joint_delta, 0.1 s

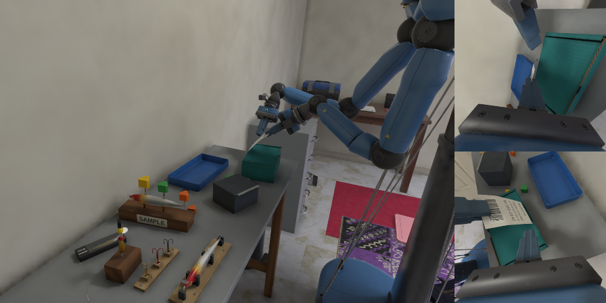R joints -4 24 82 39 -90 111, 615 -24 984, 15 63 -76, 98 -20 3, 0. L joints -35 2 112 -34 -73 130, 553 48 1016, 78 10 -62, -61 -8 -79, 0. Torso joints 757. Base. Camera 261 1199 1402, 35 -86 -38, -92 -40 4

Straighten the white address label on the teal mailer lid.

L495491487492514519500 B500500500
